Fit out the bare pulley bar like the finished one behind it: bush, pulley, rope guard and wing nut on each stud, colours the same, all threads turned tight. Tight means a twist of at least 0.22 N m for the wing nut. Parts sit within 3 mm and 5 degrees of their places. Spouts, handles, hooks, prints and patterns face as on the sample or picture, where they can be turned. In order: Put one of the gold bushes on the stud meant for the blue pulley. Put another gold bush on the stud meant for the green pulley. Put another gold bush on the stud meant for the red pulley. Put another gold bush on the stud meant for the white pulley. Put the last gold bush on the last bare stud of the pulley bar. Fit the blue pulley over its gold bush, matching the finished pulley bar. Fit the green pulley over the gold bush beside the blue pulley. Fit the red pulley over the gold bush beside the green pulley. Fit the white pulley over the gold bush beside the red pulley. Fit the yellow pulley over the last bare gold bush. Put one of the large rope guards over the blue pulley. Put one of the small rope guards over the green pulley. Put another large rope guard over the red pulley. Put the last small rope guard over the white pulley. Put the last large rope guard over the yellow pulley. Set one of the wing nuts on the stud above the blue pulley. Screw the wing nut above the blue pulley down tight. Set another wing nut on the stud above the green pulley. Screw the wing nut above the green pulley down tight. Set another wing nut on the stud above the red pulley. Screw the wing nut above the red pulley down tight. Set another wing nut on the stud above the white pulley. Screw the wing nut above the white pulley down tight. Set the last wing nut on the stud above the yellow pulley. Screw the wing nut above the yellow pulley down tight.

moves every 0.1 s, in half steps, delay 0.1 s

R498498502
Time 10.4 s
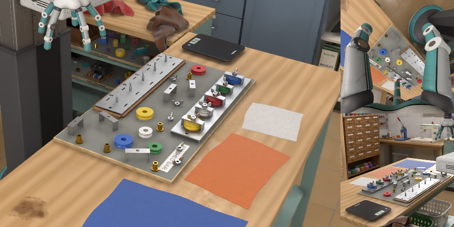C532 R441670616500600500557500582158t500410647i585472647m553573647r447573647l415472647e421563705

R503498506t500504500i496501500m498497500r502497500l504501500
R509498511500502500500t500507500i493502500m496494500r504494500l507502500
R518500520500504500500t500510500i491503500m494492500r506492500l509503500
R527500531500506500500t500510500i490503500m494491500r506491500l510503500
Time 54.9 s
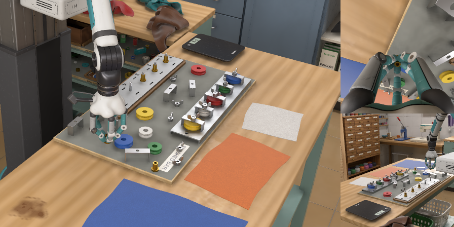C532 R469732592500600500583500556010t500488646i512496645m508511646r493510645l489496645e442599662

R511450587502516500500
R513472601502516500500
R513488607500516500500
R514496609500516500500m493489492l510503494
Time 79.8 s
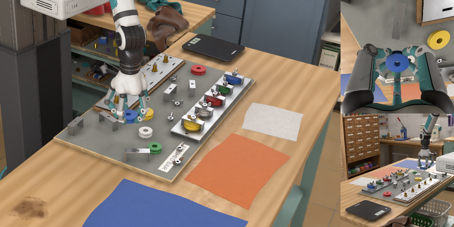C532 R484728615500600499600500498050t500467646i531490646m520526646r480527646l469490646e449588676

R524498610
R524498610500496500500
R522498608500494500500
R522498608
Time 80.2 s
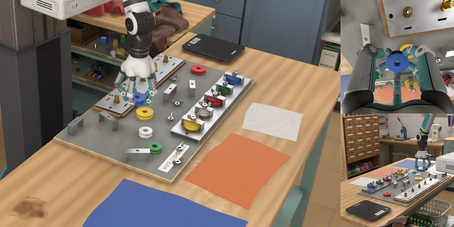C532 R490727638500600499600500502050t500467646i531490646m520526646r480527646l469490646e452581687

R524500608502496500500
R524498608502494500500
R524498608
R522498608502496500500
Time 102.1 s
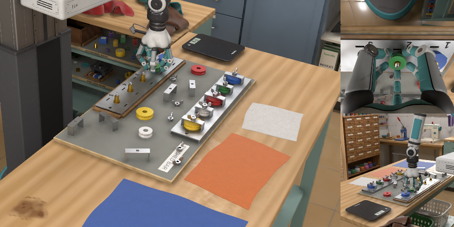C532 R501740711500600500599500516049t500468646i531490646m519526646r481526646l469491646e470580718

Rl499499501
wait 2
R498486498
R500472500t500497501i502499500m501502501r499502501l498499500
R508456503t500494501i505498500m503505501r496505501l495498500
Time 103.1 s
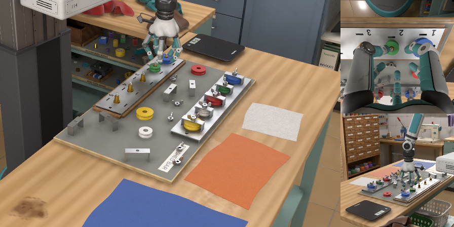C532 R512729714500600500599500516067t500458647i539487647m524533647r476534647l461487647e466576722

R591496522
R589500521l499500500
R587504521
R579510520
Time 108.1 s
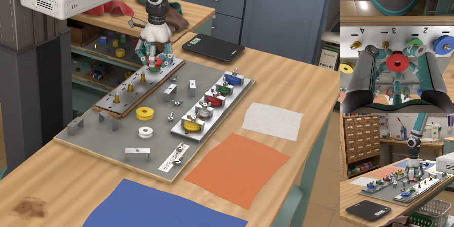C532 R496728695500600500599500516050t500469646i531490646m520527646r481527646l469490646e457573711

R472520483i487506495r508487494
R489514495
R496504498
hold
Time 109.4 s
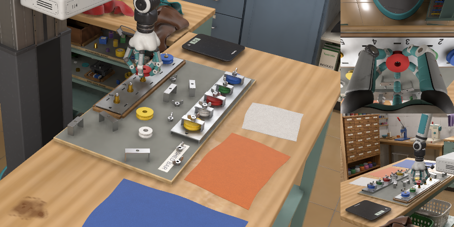C532 R491734691500600500599500516050t500469646i531490646m520528646r480527646l469490646e460576707

R500502498
R500500498
R498498502
R496498504
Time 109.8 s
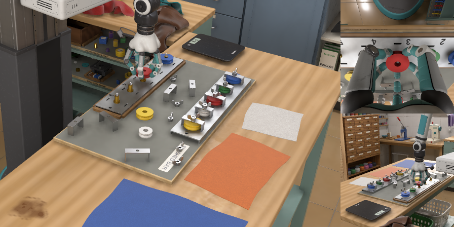C532 R491735691500600500599500516050t500469646i531490646m520528646r480527646l469490646e461576707

R492500503
hold
R494498497m492486493r508486494
R495500494
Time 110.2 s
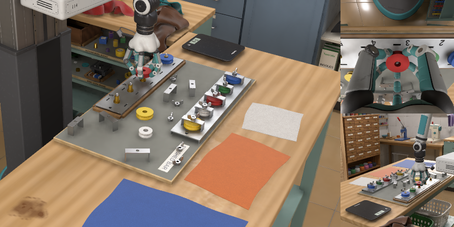C532 R490735692500600500599500516050t500469646i531490646m520528646r480527646l469490646e461576707

R498500496
R500500498
R502500500
R500502502
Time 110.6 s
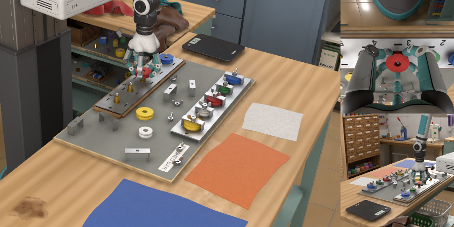C532 R491735691500600500599500516050t500469646i531490646m520527646r480527646l469490646e461576707

R498508502
R496512500
R498498500
hold
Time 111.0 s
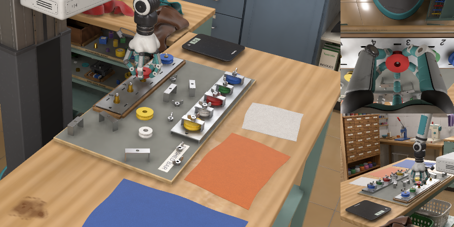C532 R491735691500600500599500516049t500469646i531490645m520527645r480526646l469489646e461576707

Ri486504494m491488495r510488494l514505494
hold
hold
hold
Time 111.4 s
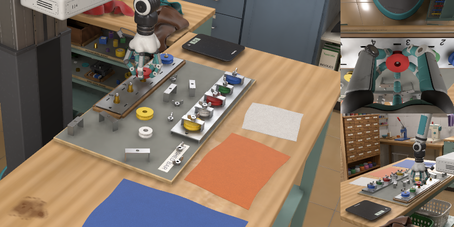C532 R491735692500600500599500516050t500469646i531490646m520527646r481527646l469490646e461576707

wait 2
R496498500
Ri487505494r508487494
hold
R498500498
R500500498
hold
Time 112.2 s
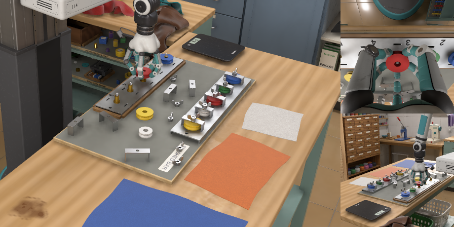C532 R491736691500600500599500516050t500469646i531490645m520527646r480527646l469490646e462577707

R498498502
R496498504
R492498503
R492498501
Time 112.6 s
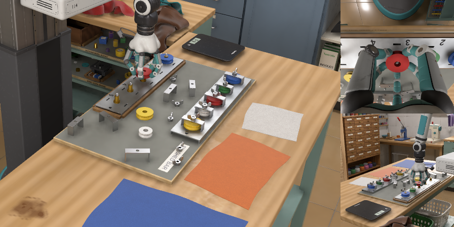C532 R491736692500600500599500516050t500469646i531490645m520527646r480527646l469489646e461576707

R494500497
R495500494
R499498494
R502498498i487505495m491486494
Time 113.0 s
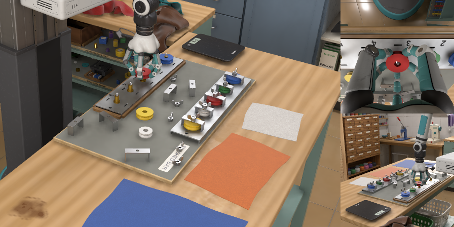C532 R490736691500600500599500516050t500469646i531490645m520528646r480527646l469490646e461577707

R500500500
R498504502
R498506502
R498508500
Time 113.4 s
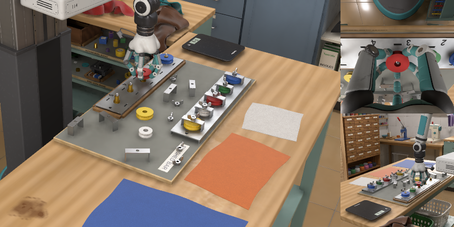C532 R491737692500600500599500516050t500469646i531490645m520527646r480527646l469490646e462577706

R496510500
R496510500
R496510500
R496508498
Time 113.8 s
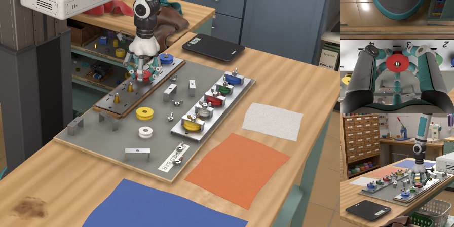C532 R491739692500600500599500516050t500469646i531490645m520527646r480527646l469490646e464579705

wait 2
R498498500
hold
Rt500506498i493503498m495492497r504492497l507503498
Rt500501500i499500500m499499500r500499500l501500500
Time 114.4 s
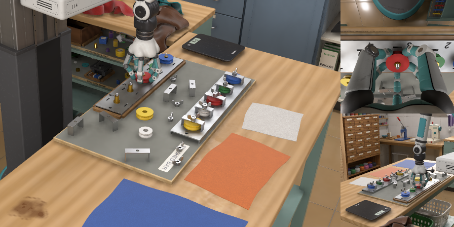C532 R491740692500600500599500516051t500468647i532490646m520528646r480527646l468489646e465579705

Rt500499500i501500500m500501500r500501500l499500500
Rm500501500r500501500
Rt500499500i501500500m501500500l499500500
Rm501500500r499500500
Rt500495500i504499500m503503500r497503500l496498500
Rt500492500i507498500m504505500r496505500l495498500
Rt500494499i506498500r497504500
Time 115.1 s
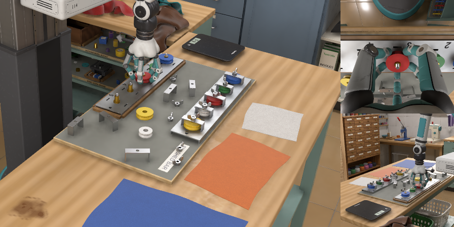C532 R491740692500600500599500516058t500464647i534489646m522530646r478530647l465488646e465579705

Ri503499500m501502500r499502500l498500500
Ri500500501m499500500l499500500
Rm499499500
hold
Rt500500501
hold
R498492500
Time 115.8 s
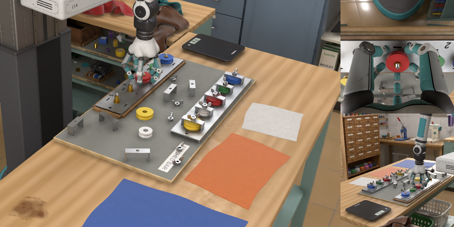C532 R491740692500600500599500516065t500460647i538488647m524533646r476533647l462487646e465579705

R498478500
R497462492t500504499i496501499m499498500r502498500l503501500
R499450476t500505499m498497500r503496500l504502500
R501452452t500504500i496501500m498497500
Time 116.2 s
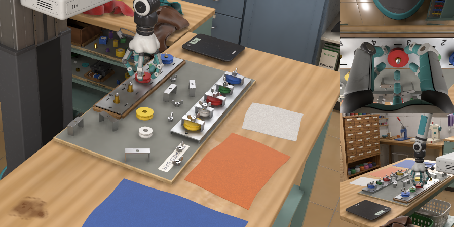C532 R491733690500600500599500516061t500462646i536488646m523531646r477531647l464488646e459575707

R502468421t500502499i497501499r502497499l503501499
R504486403t500507498i490503497m494492497r506492497l510503497
R505496397t500501500i499500500m499499500r500499500l501500500
R507498397t500502500i496501499m498497499r502497499l503501499
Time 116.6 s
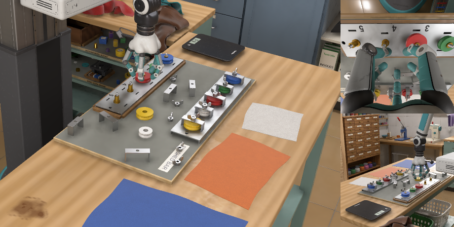C532 R492729671500600500599500516048t500468645i529490645m519526645r482525645l471490645e455576700

R505498399t500497502i504499502m502503502r498503502l496499502
R503498399l497499501
R503498399t500498501
R505498399t500499500
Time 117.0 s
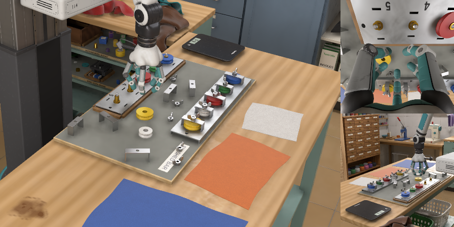C532 R493729649500600501599500516054t500465647i533489647m521529647r480528647l467489646e455581689

R505500399
R505500399
R505500399
R506504405
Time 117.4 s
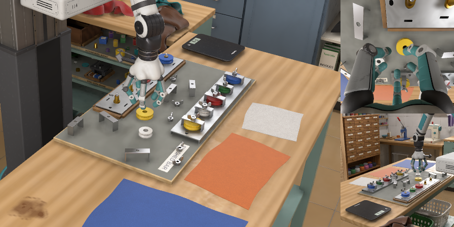C532 R495729627500600501599500516054t500465647i533489647m521529647r480528647l467489646e455588679

R505514413
R503522433
R500526464
R499522488
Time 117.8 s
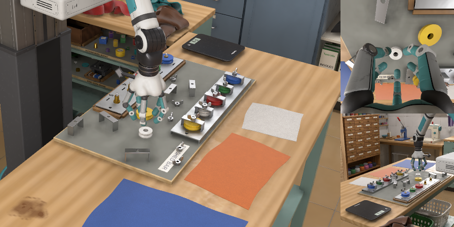C532 R496733613500600501599500516055t500464647i533489647m521529647r480528647l467489646e456597671

hold
hold
hold
R500500502
R500504502t500501500i499500500m500499500r501499500
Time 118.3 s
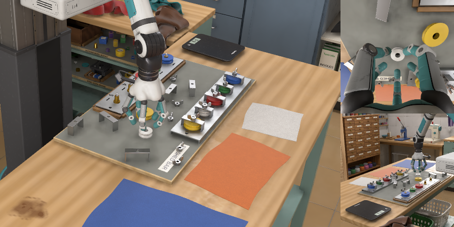C532 R496735612500600500599500516055t500464647i533489647m521529647r480528647l467489646e456598671

R498514502t500504499i494502498m497495498r504495498l505501499
R498526502t500501500i499500500m499499500r501499500l501500500
R498536502t500502499i498501499m498498499r502498499l502501499
R500534500t500500501i501499501m500501501r499501501l500500501
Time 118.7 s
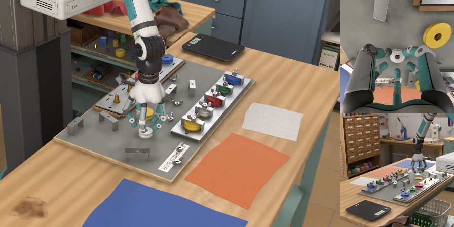C532 R496739613500600500599500516049t500467646i530490646m519526646r482526646l469490646e458601669

R498528500
R498516502
R498506502
hold
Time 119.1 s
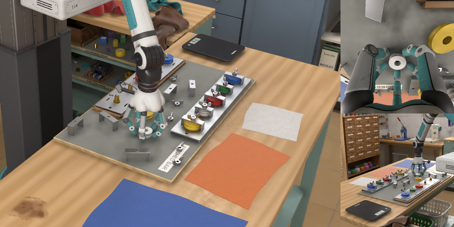C532 R496745613500600500599500516050t500467647i531489647m519527647r481526647l469490647e459604667

Rt500503500i499501500m499498500r501498500l502501500
Rt500506500i495502500m497496500r503496500l505502500
Rt500507500m497495500r503495500l505502500
Rt500507500i495502500m497495500r503495500l506502500
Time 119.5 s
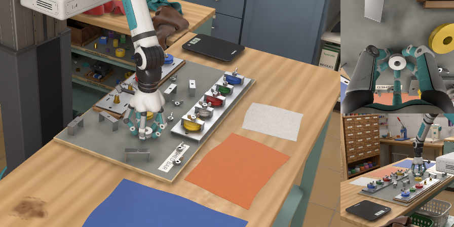C532 R496745613500600500599500516042t500471647i528491647m517524647r483523647l472491647e459604667

Ri495502500m497495500r503496500l506502500
Rt500504499i497501499m498497499r502497499l503501499
Rt500508496i492503496m494493496r506493496l508503496
Rt500511494i487504493m491489493r509488493l513504493
Rt500510495i489503495m492490494r508490494l511503494
